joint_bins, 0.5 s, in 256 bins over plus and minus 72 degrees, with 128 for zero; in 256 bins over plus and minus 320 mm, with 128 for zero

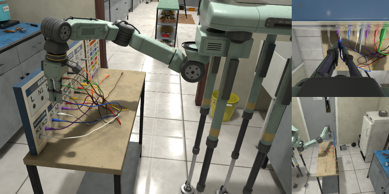R joints 7 112 -84 75 102 -98 71, 740 318 985, 14 0 -99, -1 -100 0, 10. Torso joints 595. Base. Camera 363 1019 1410, 6 -87 -49, -99 -10 4

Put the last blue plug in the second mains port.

126 127 127 121 127 127 123 0 128 128 128 128
